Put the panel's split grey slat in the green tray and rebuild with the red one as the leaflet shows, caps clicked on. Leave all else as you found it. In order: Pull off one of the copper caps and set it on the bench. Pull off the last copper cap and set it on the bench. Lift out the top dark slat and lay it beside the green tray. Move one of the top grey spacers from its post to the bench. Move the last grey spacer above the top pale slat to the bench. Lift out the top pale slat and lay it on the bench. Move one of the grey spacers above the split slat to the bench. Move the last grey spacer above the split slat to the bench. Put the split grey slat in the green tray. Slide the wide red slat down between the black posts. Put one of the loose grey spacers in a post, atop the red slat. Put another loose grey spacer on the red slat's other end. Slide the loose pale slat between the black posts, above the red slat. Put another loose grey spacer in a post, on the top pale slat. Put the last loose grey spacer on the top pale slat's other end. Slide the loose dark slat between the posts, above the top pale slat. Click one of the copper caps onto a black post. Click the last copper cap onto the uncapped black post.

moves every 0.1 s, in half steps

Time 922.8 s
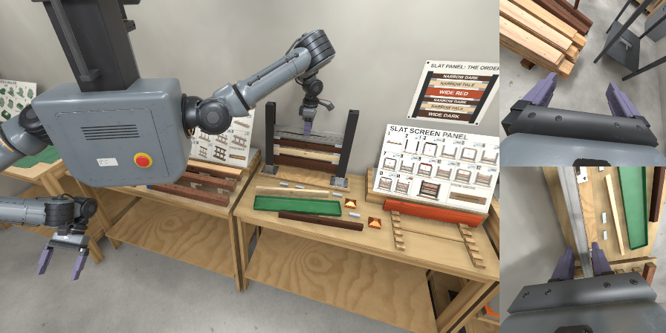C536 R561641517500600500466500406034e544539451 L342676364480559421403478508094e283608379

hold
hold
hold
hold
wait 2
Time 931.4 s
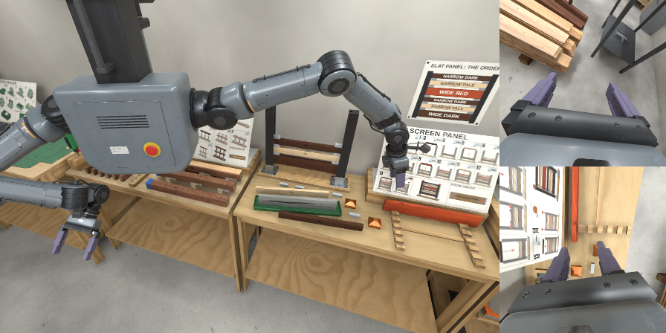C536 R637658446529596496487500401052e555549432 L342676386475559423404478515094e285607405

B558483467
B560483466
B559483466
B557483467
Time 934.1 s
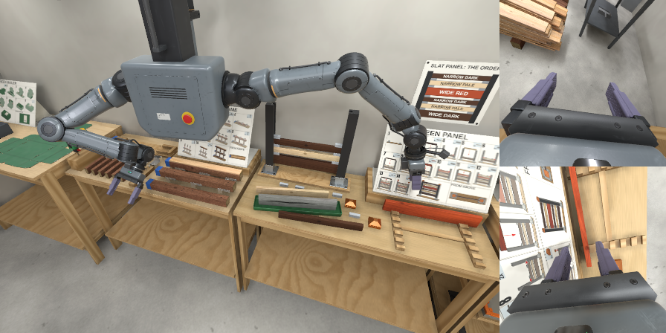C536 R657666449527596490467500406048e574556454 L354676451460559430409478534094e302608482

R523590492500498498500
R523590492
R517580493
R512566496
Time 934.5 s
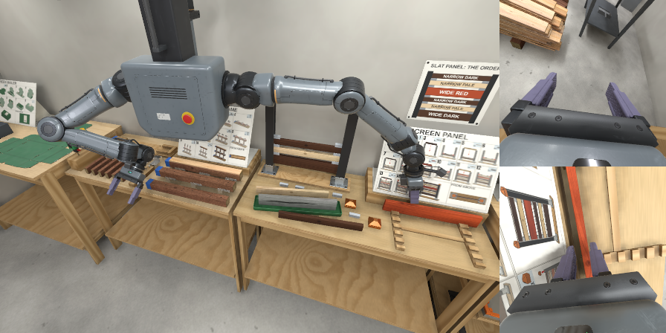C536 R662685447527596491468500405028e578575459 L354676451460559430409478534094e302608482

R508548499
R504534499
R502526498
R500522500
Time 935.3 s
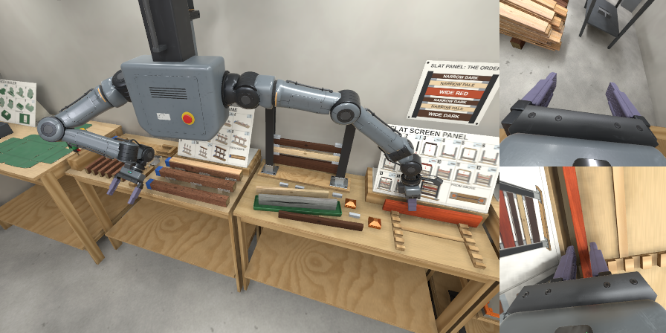C536 R663696447528596490468500405028e578587462 L354676451460559430409478534094e302608482

hold
hold
hold
hold
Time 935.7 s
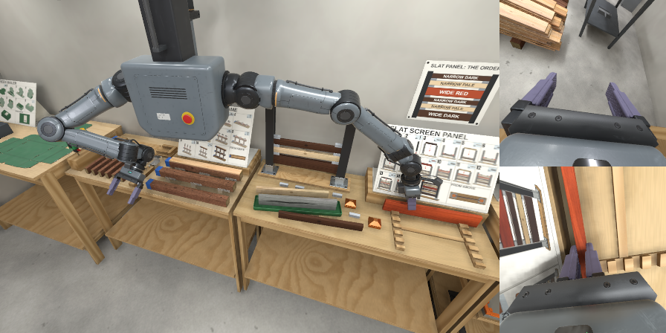C536 R663696447528596490468500405015e578587462 L354676451460559430409478534094e302608482

hold
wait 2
R502484502
R500464502
R498436500
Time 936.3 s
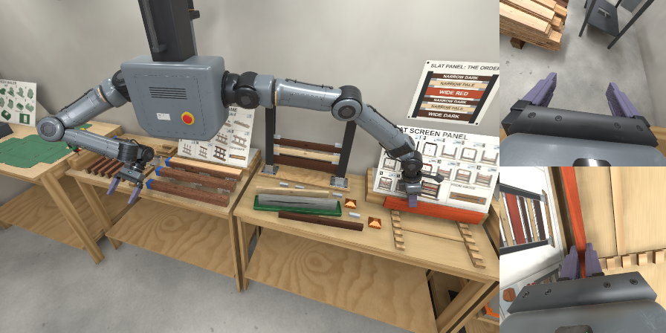C536 R662692447528596490468500405015e578583461 L354676451460559430409478534094e302608482

R492418501
R486410504
R479412507
R475412508500502502500
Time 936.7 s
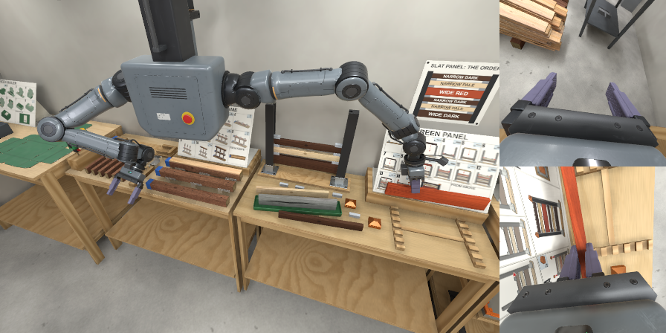C536 R660673448528595490468500405015e576563455 L354676451460559430409478534094e302608481

R477416508
R483436505
R488458504
R494480503
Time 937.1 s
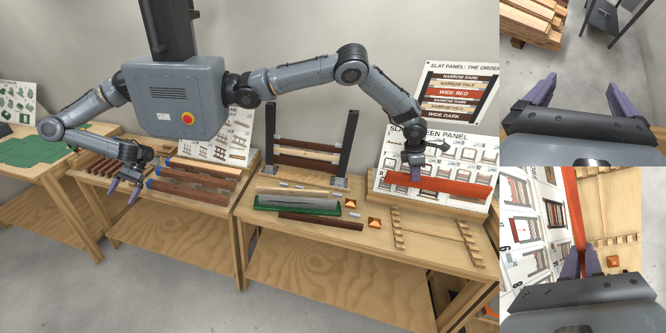C536 R655658449527596490467500406015e572549453 L354676451460559430409478534094e302608481

hold
R500500500
hold
B499500500
B494502503
B484504509
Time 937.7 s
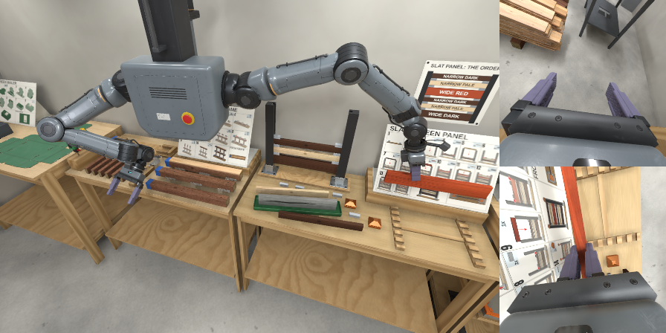C536 R655658450527596491467500405015e572549452 L354676451460559430408478534094e301608480

R497500496 B472506516
B461509522
B452511526
R499500496500500498500 B445512530
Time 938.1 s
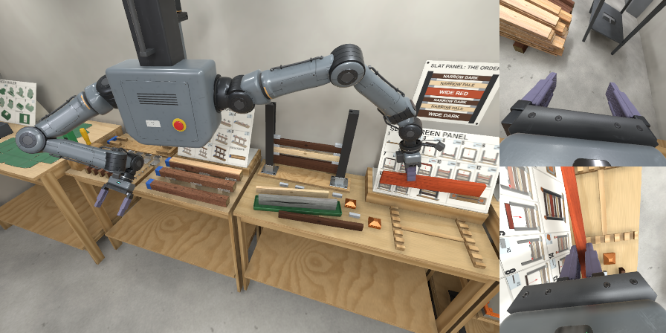C536 R651658449528596492472500404015e566549446 L350676434464559428407478529094e294608457

B441513533
B439513534
B439513534
B442512532
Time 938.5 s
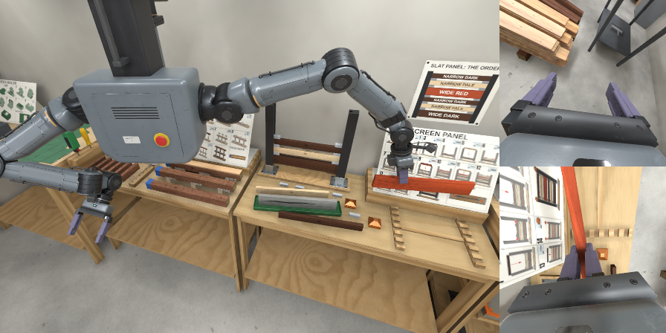C536 R640658446529596495484500401015e558549435 L343676396472559424404478518094e286608417

B446512530
B453511526
B462509522
R501498504 B472506516
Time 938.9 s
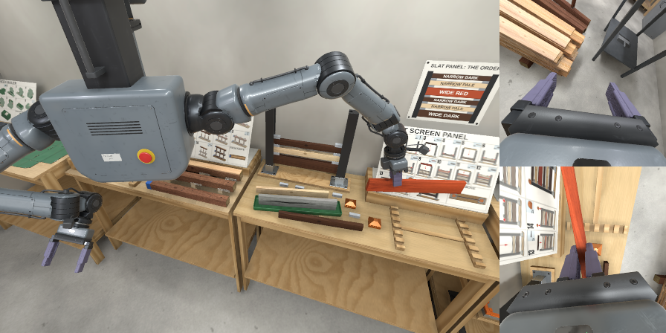C536 R634658443529596497491500400015e552549425 L341676371478558422403478511094e283608385

B483504510
hold
hold
hold
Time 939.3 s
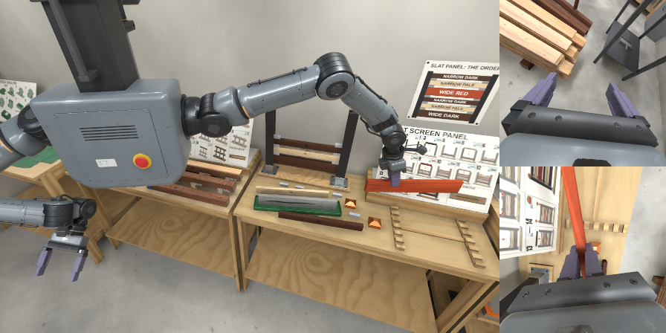C536 R632658443529596498494500400015e551549424 L341676364480559421403478508094e283608379

hold
hold
hold
hold
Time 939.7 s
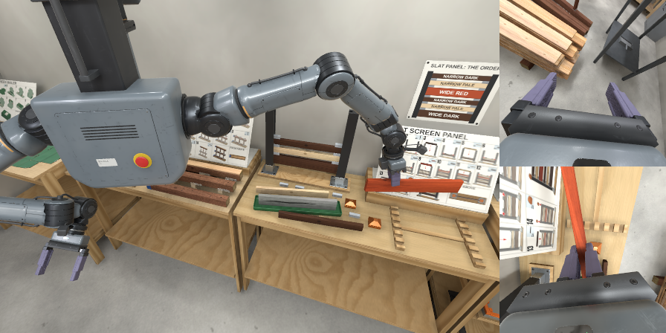C536 R632658443529596498494500400015e551549424 L341676364480559421403478508094e283608379

hold
hold
hold
hold
hold
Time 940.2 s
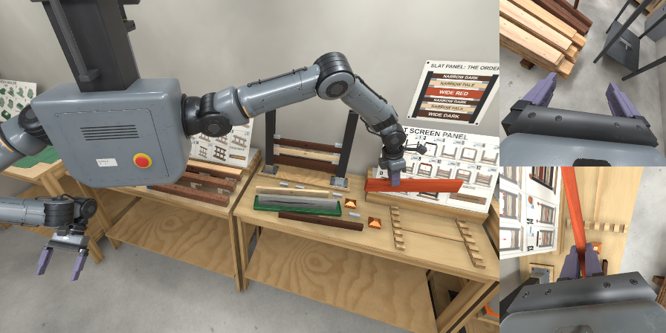C536 R632658443529596498494500400015e551549424 L341676364480559421403478508094e283608379

R487486510
R471472523500502500500
R455456537500506500500
R443444549500506500500
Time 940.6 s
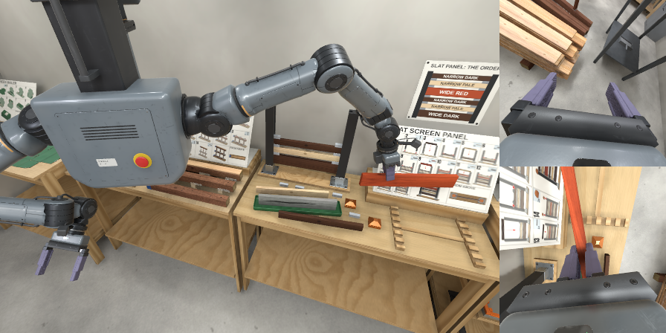C536 R626652448529596498492500400015e548542423 L341676364480559421403478508094e283608379

R436438554500506500500
R434438555500506500500
R434436557500506500500
R434436557500506502500
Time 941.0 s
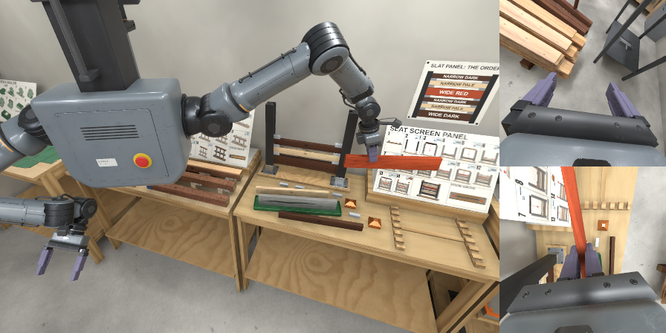C536 R611638460530595496487500401015e542530421 L341676364480559421403478508094e283608379

R434436557500506502500
R434436555500506500500
R432436555498506500500
R432436557498506502500
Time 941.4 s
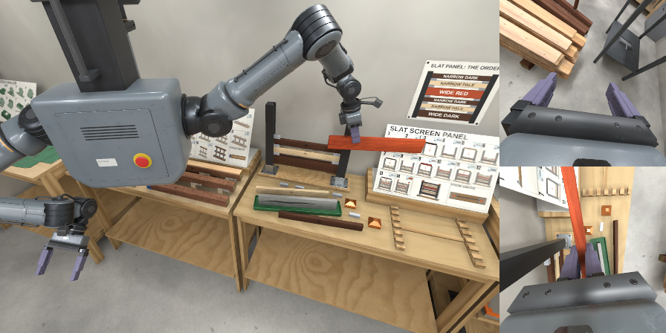C536 R598626471530595495483500401015e536522423 L341676364480559421403478508094e283608379

R434436557500506502500e483480509
R434438557500506500500e491488505
R432438557500506500500
R432440559500508500500
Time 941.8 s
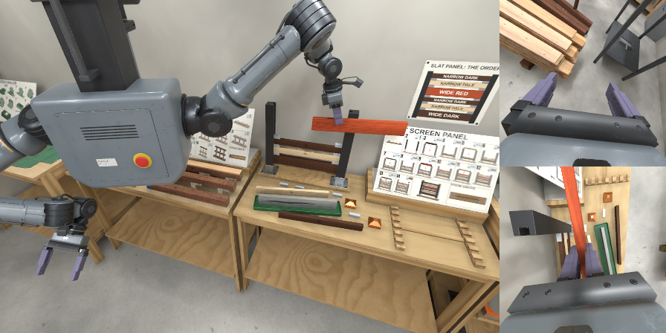C536 R581610485529595493478500402015e532517425 L341676364480559421403478508094e283607379

R431446563500508502500
R431452567500506502500
R432460571500506500500
R431466575500506500500
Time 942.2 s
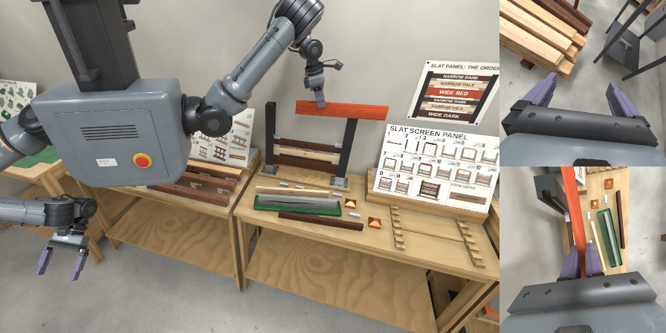C536 R566599499528596492472500404015e527512435 L342676364480559421403478508094e283608379

R431474579500506500500
R433478579500508500500
R437482574500508500500
R445488565
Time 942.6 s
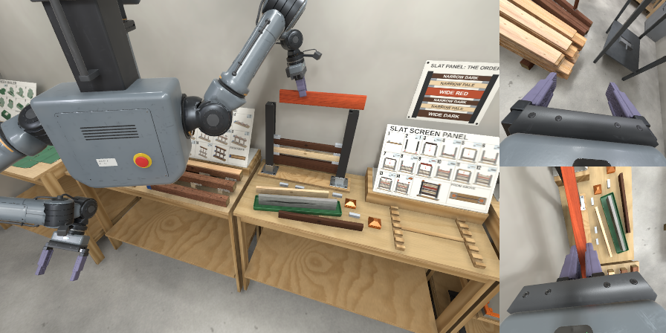C536 R550594516528595490467500406015e520510451 L341676364480559421403478508094e283607379

R464504544502502500500
R483516523
R495512509
hold
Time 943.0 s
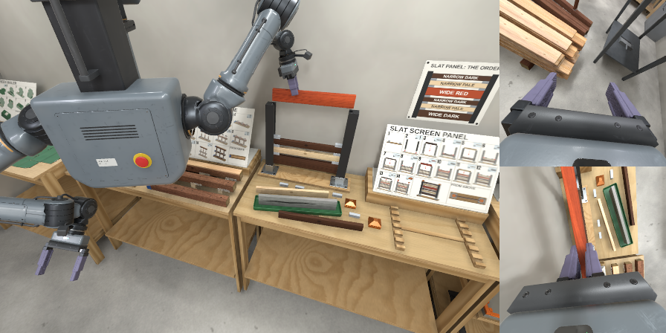C536 R545596523528596490466500406015e517511457 L341676364480559421403478508094e283608379

R500500500500500500500
hold
hold
R500504500
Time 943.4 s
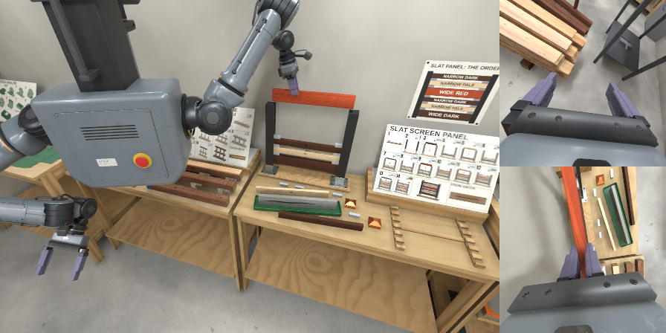C536 R545596523527596490466500406015e518511457 L341676364480559421403478508094e283607379

R498512502
R498516502
R500514500
R500514500
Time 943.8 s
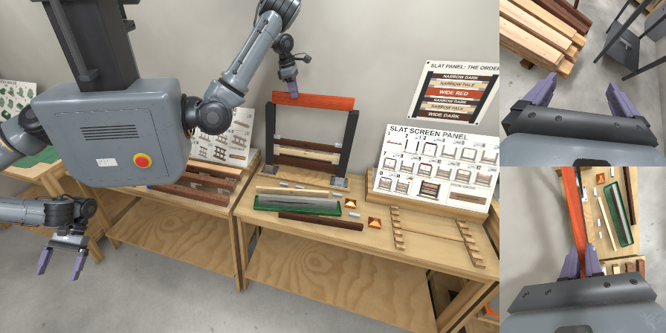C536 R545599523527596490466500406015e519512458 L341676364480559421403478508094e283607379

R500512500
R500508500
R500502500500500500500
hold
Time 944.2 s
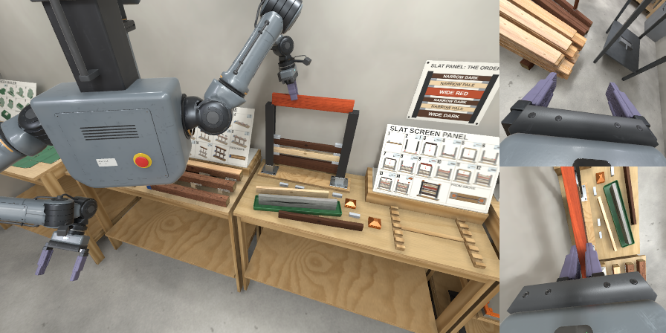C536 R545601523527596490466500406015e519512458 L341676364480559421403478508094e283608379

hold
hold
hold
R500522500
R500548500e528528510
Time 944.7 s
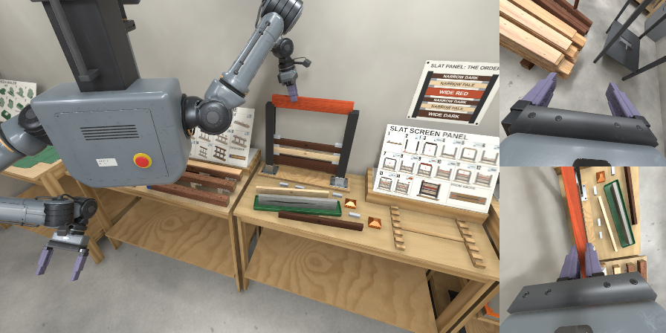C536 R545603523527596490466500406015e520513458 L342676364480559421403478508094e283607379

R500570500e535540515
R502582500
R500590500
R500590500
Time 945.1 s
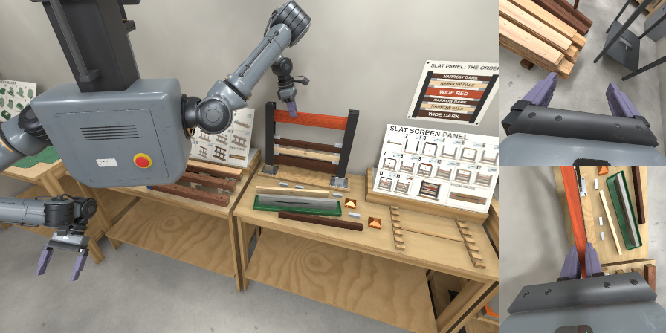C536 R545623523527596490466500406015e527522463 L341676364480559421403478508094e282608379

R500586500
R500580500
R500558500
R500534500500500500519
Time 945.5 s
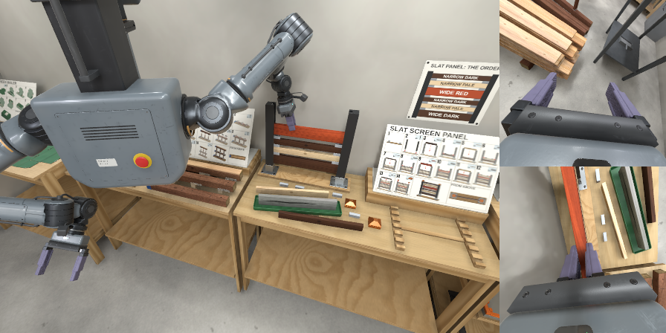C536 R545639523527596490466500406015e530530468 L341676364480559421403478508094e282608379

R500514500
hold
hold
hold
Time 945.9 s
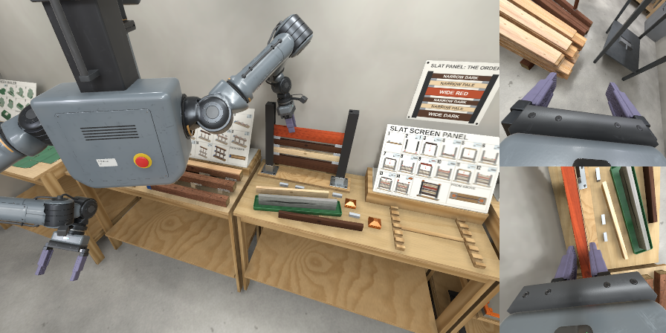C536 R545640523527596490466500406033e530531469 L341676364480559421403478508094e283608379

hold
hold
hold
R500478502
R500458500
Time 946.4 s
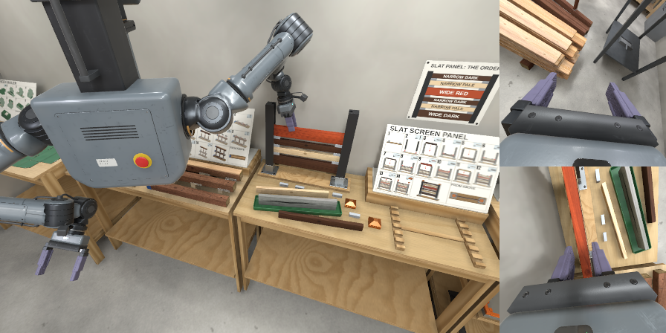C536 R545636523527596490466500406034e530530468 L341676364480559421403478508094e283608379

R502450490
R506456471
R509476440500500502500
R517500414501500504500
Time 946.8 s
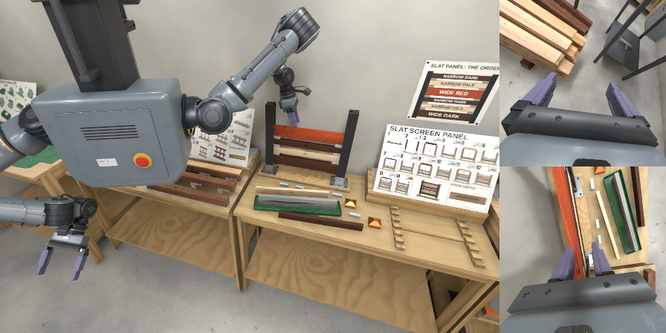C536 R546629516527596490466500406034e533526458 L341676364480559421403478508094e283608379

R531526410501500504500e542516417
R542546419501500504500e538524429
R550558428501500506500e533530440
R555566435501500506500e527528449
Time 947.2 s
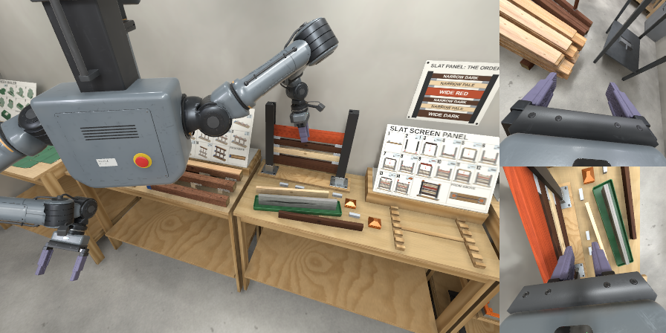C536 R556640496522597492466500406034e541531441 L341676364480559421403478508094e283608379

R557568437501500504500
R557566437503500504500
R557566437503500504500
R557564437503500504500
